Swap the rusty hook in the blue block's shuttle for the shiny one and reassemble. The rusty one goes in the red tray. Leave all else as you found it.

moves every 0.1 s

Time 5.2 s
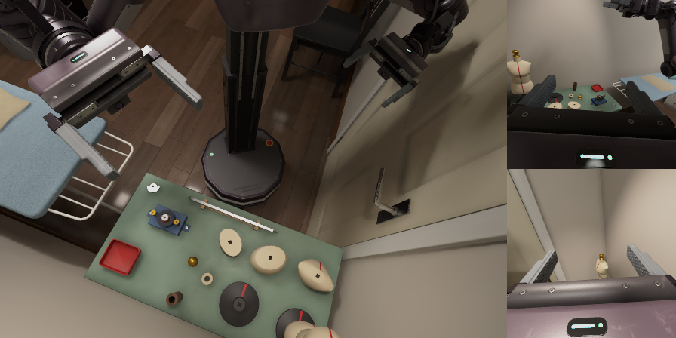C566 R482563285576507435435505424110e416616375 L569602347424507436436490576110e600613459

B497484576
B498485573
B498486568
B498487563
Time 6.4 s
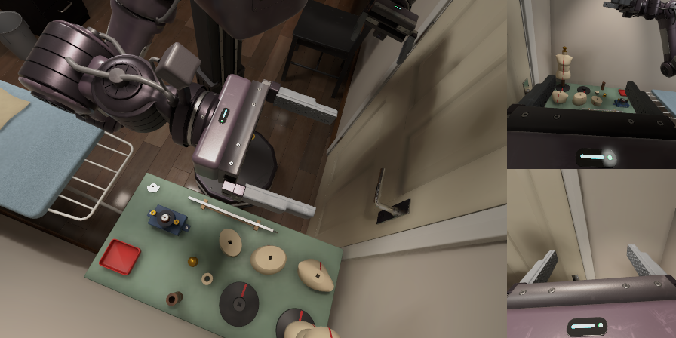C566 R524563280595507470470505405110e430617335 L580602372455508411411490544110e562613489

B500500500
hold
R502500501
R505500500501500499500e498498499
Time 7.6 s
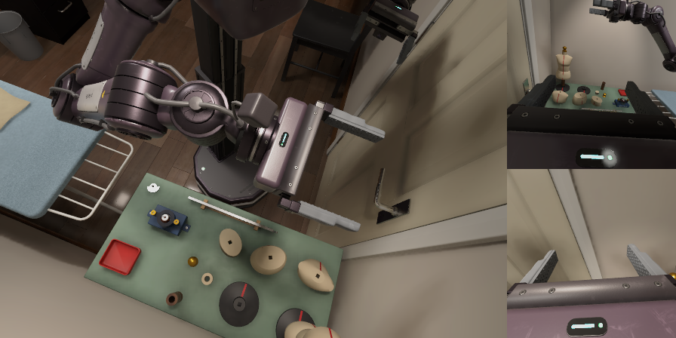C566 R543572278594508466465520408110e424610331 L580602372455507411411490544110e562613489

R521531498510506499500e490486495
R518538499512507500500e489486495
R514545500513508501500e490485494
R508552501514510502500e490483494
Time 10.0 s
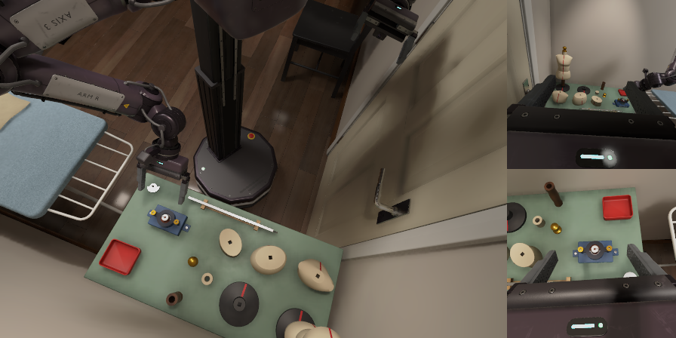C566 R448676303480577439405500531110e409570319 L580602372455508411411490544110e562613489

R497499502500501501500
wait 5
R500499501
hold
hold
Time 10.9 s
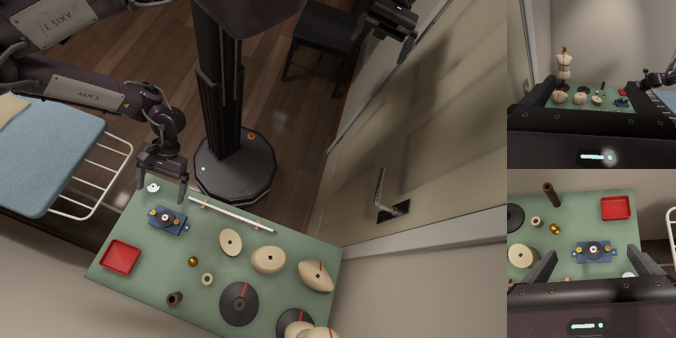C566 R448676303479577439405500532110e409570319 L580602372455508411411490544110e562613489

R497496494500500499475
R494495486
R493503484501500500500
R494514485502501500500
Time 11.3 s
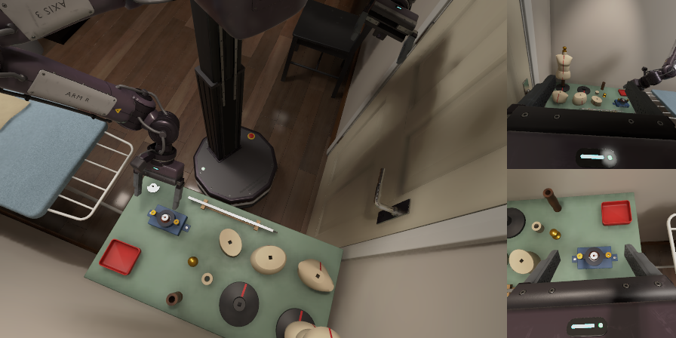C566 R446676298480577439405500532095e412561315 L580602372455507411411490544110e562613489

R495529489
R496541495502501499500
R498542500502501499500
R500534501
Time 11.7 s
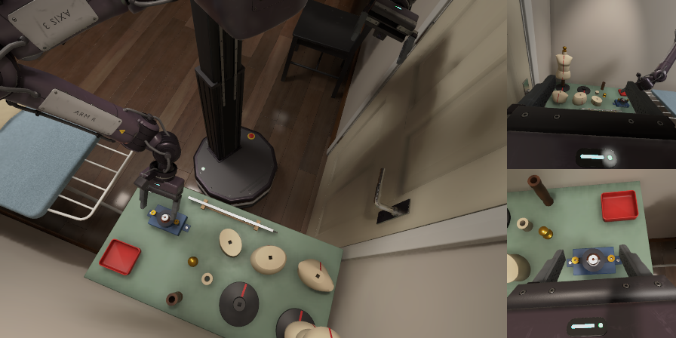C566 R444692294479579442406500534085e410572319 L580602372455508411411490544110e562613489

R501519501
hold
hold
R500499502
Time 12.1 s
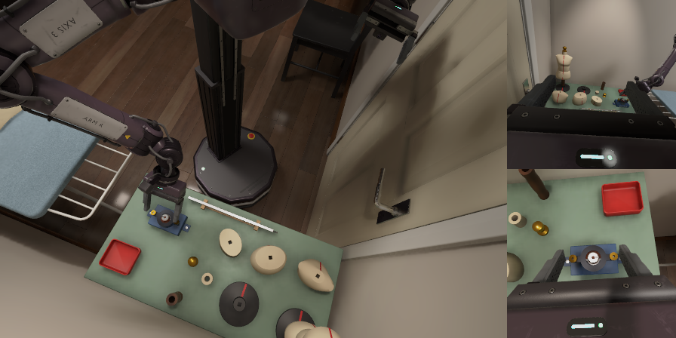C566 R445697294479579442406500534085e410578321 L580602372455508411411490544110e562613489

hold
R499500502500500499460
R499503501500500499460
R499506500500500500460
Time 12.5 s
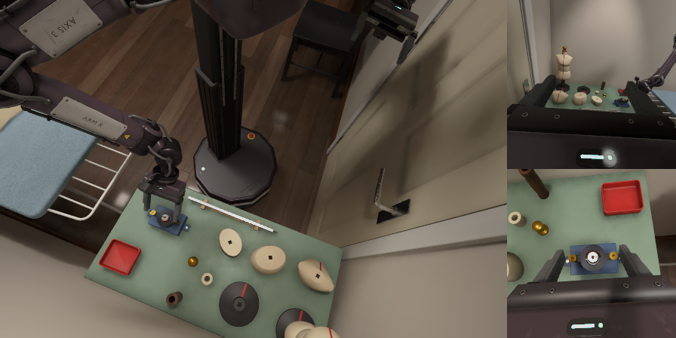C566 R444697294480579442406501534085e410578321 L580602372455508411411490544110e562613489

R500507499
R499507499500500500460
R499507500500500500472
R500508500
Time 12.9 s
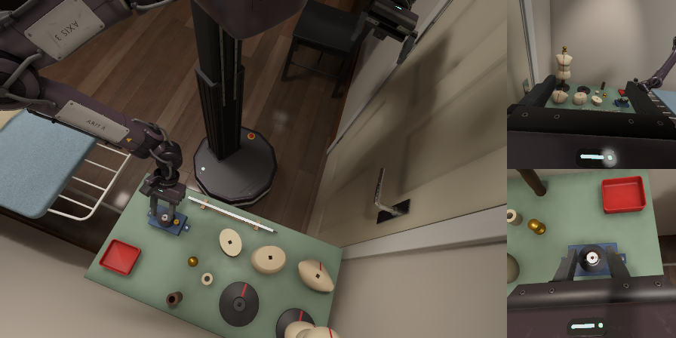C566 R444701294480579442406500534045e410581322 L580602372455508411411490544110e562613489

R499508499
R499507500e503505499
R499507500
R500508500
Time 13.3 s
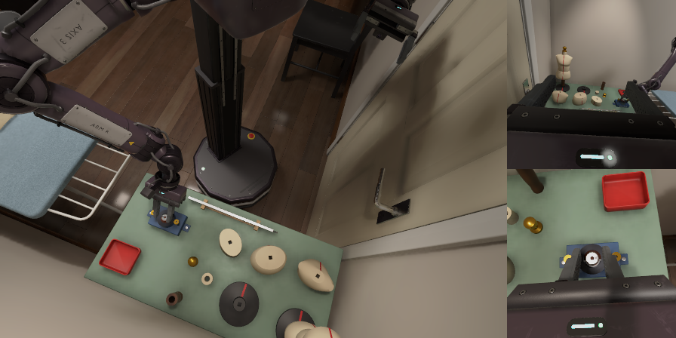C566 R444705293480579442406500534033e411584323 L580602372455508411411490544110e562612489

R499510501
R500509501
R500505501
hold
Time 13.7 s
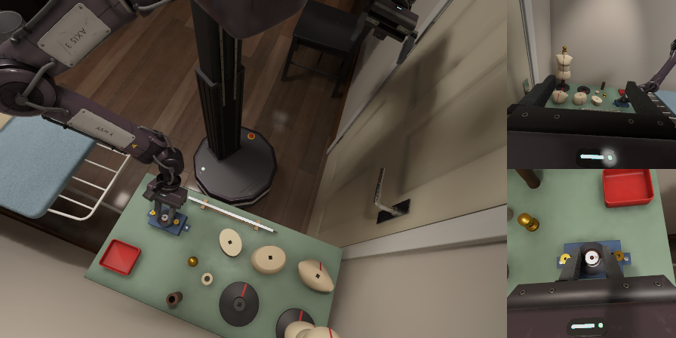C566 R444708293480579442406500534033e412587324 L580602372455508411411490544110e562612489

hold
R499499501500500500484
hold
R500500501
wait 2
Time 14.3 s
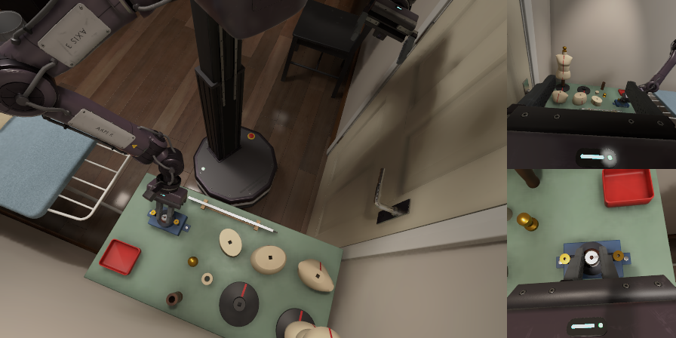C566 R444709293480579442406500534022e412587324 L580602372455508411411490544110e562612489

hold
hold
hold
R500490501500500500493
R500481503500501500504
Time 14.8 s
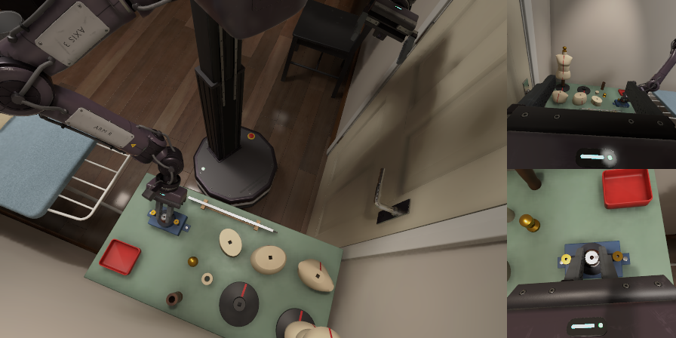C566 R444706293480579443406500534022e411586323 L580602372455508411411490544110e562612489

R498484510500502500500
R498491519500502500500
R497497530500503500500
R497504536500504500500
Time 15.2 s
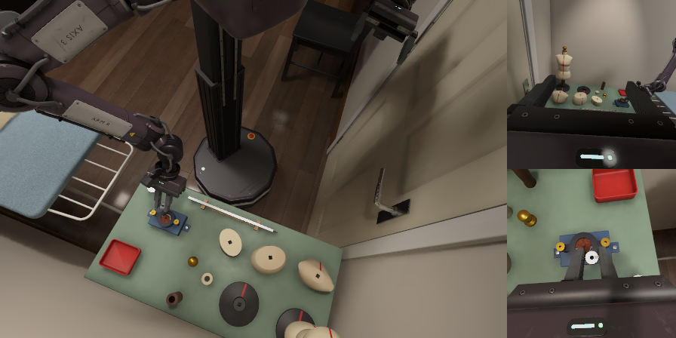C566 R442703303477580444407500538022e410583323 L580602372455508411411490544110e562612489

R497517532499505500500
R498528523499505500500
R499531513500504500500
R500528506500503500500
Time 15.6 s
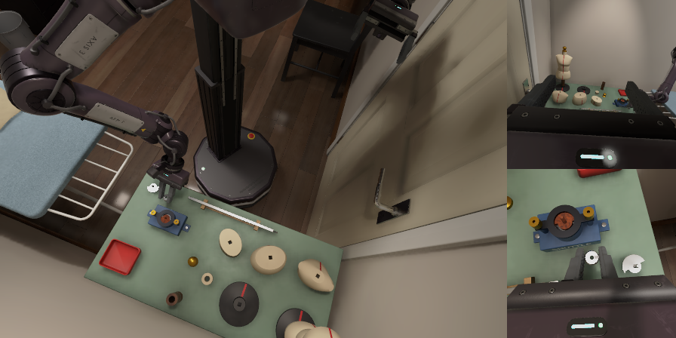C566 R441715311473579445410500544022e412595330 L580602372455507411411490544110e562612489

R500520502
R500510501501501500511
R500504501
R499501501500500500500
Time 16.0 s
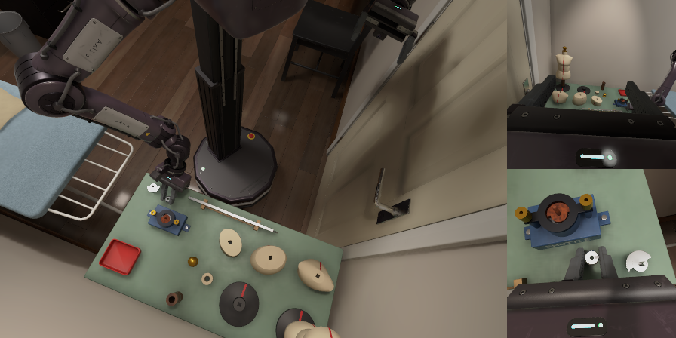C566 R441719311473580446411500545022e414600332 L580602372455508411411490544110e562612489

hold
hold
hold
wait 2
R499493501500503499500
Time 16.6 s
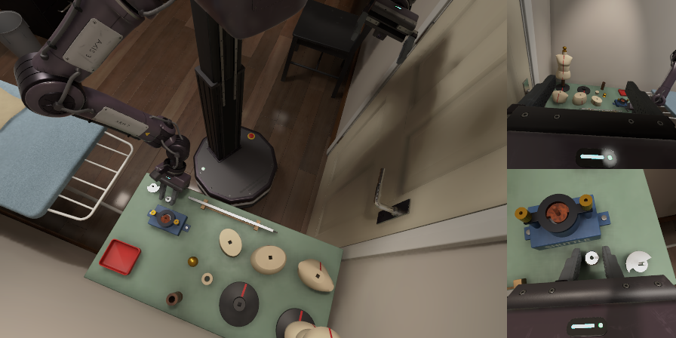C566 R441719311473579446411500545033e414600332 L580602372455507411411490544110e562612489

R499487502501509499500
R498487503503517498500
R498490504505523497494e488489508
R498491504505526496500e489493514
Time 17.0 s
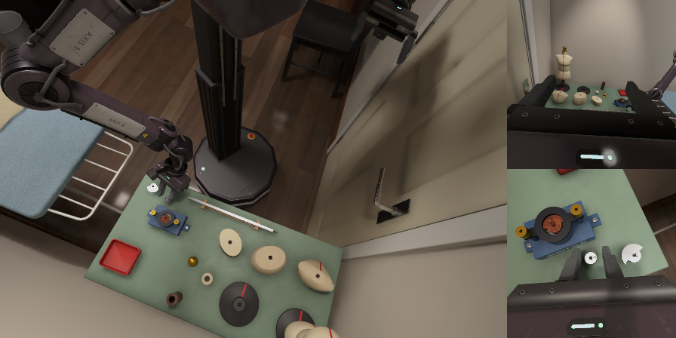C566 R441714312464583457424500565033e410595333 L580602372455507411411490544110e562613489

R499490503504528496500e491501523
R499490503503529495500e494511533
R499490503503529495500e498521546
R498489503503530495500e507530558
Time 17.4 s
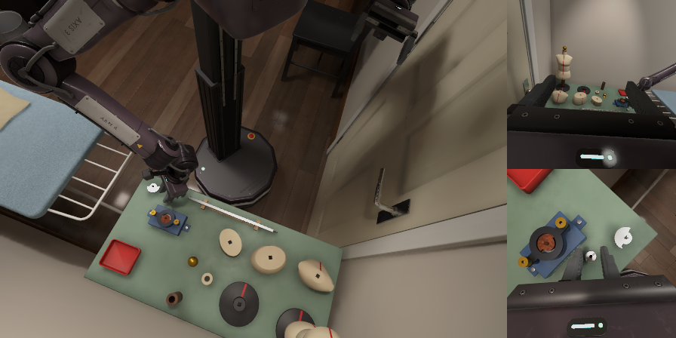C566 R441710313456588479458501591027e407599347 L580602372455508411411490544110e562613489

R497488502502532494500e520537564
R498488500501532494500e536543561
R498489499500532494500e551544553
R499490499499532494500
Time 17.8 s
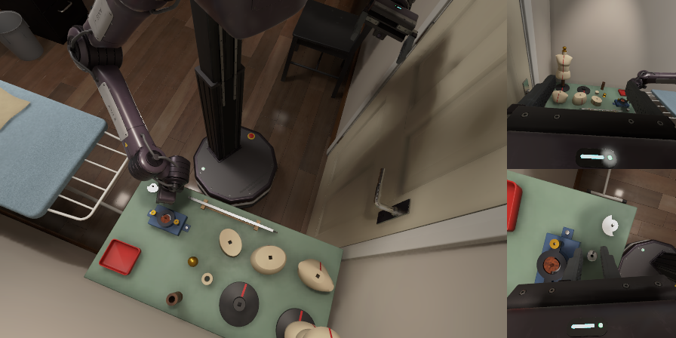C566 R439705313461592502506500600027e421617374 L580602372455507411411490544110e562613489

R499491498498533494500
R499491496497533494500
R499492495497532494500
R498494494496532495500
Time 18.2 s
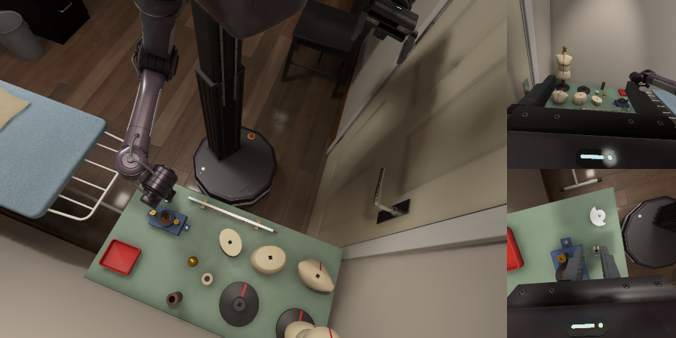C566 R439702312475596516553500585027e451630382 L580602372455507411411490544110e562612489

R497496493496533495500
R495497491495533496500
R495498489494532497500
R495499489493532498500
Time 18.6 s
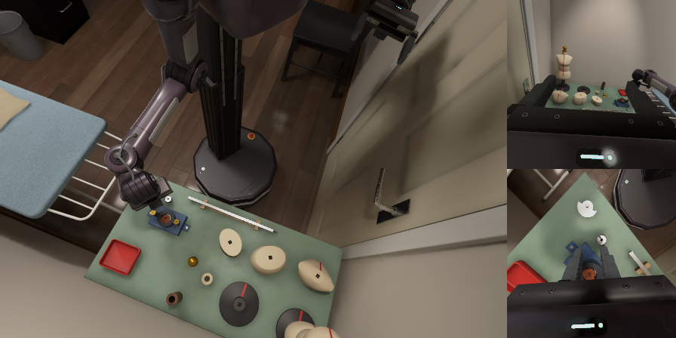C566 R438700308491598517588499548027e466633377 L580602372455507411411490544110e562612489

R495500489493532498500
R495500489493532499500
R495500488493532500500
R494500489493532501500
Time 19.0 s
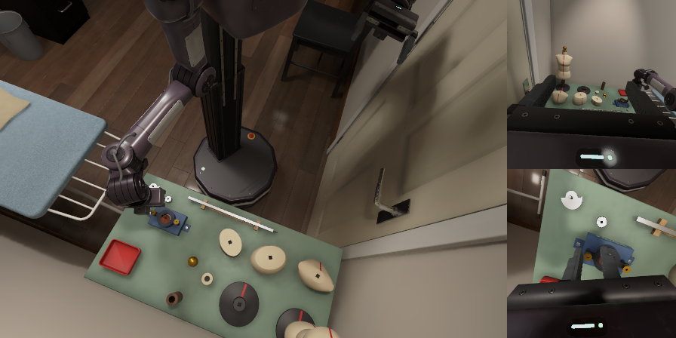C566 R437701303500600509600500500027e471634375 L580602372455507411411490544110e562613489

R495501490493530501500
R495503492494525501500
R497507495496517501500
R498509498498510501500e489500504
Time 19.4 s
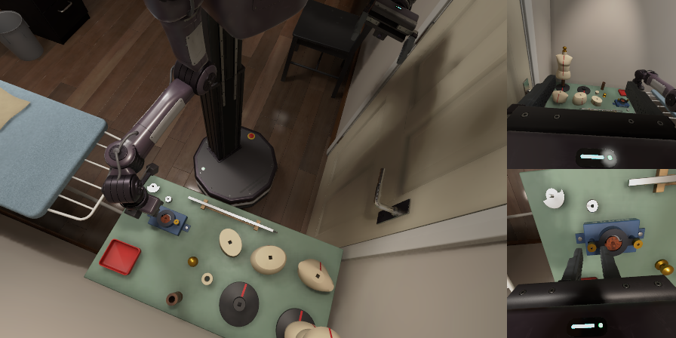C566 R435703299501600501593499463027e471633377 L580602372455507411411490544110e562613489

hold
R499501500
hold
hold
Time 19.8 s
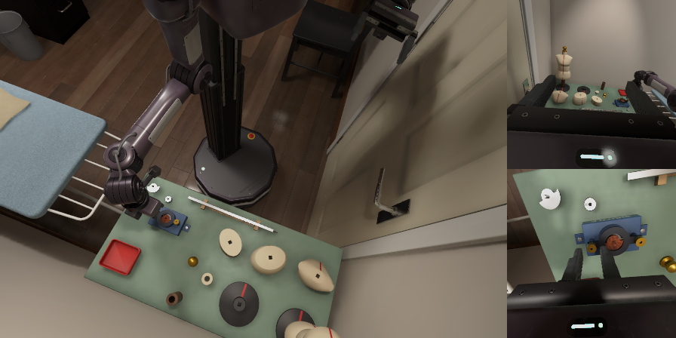C566 R435704298500600500592500460027e468634377 L580602372455507411411490544110e562613489

R500507501500500500497
R500514501
R499513501
R499508500
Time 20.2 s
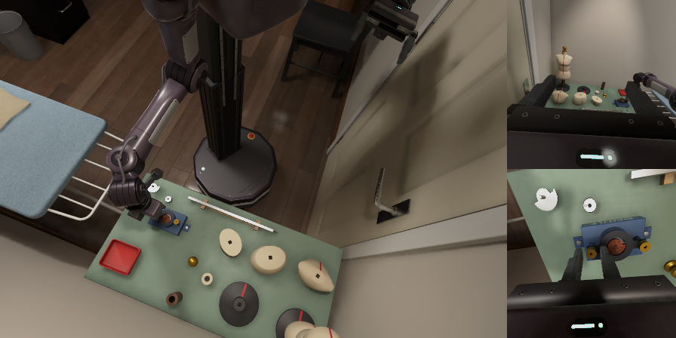C566 R435709299500600500591500460027e465633378 L580602372455507411411490544110e562613489

R499504501
hold
hold
R500499500500500500482
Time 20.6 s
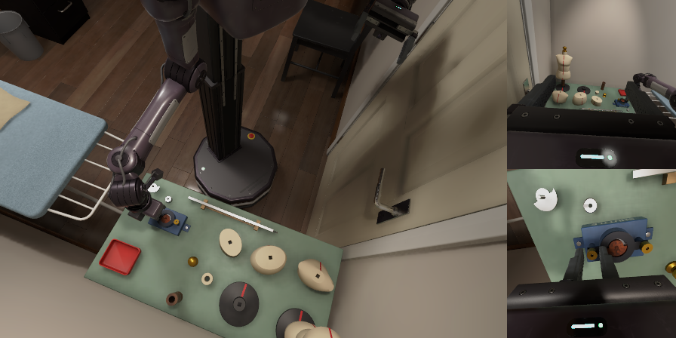C566 R435710299500600500591500460018e465633378 L580602372455507411411490544110e562613489

hold
R499500500
hold
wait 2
R499500500500477500500
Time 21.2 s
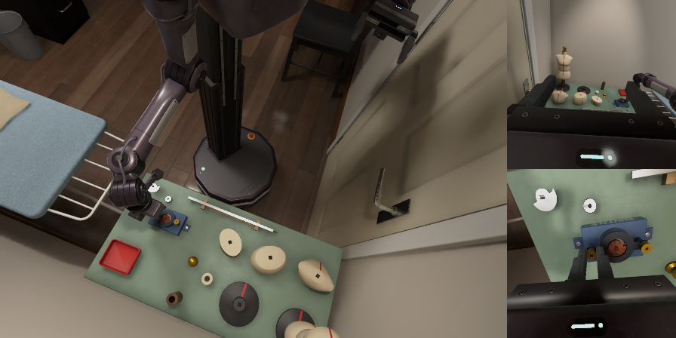C566 R435710299500600500593500464015e465633378 L580602372455507411411490544110e562613489

R499500500500453500500
R499500500500446500500
R499500500500445500500
R500500500499445500500
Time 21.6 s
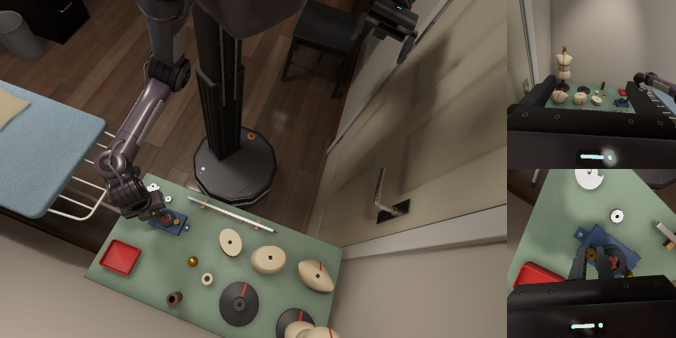C566 R435710299500600500590500543015e455632377 L580602372455507411411490545110e562613489

R500500500499445500500
R500500500500445500500
R500500500500445500500
R500500500500445500500
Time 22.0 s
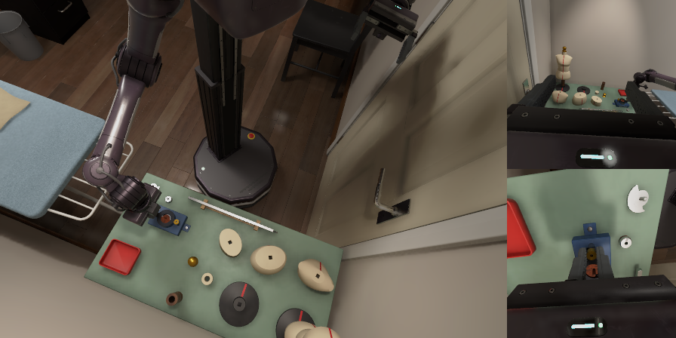C566 R435709298500600500528500596015e438627375 L580602372455507411411490545110e562613489

R501500501500445500500
R501500501500446500500e468482492
R501500501500446500500
R501500501500446500500
